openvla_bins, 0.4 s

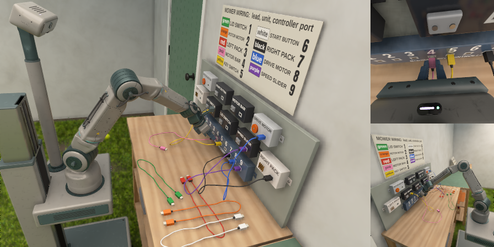R 142 69 1256, 57 61 55, 29 48 -83, 17. Base. Camera 1562, 7 -87 -48

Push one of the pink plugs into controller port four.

135 127 130 128 128 128 0 128 128 128
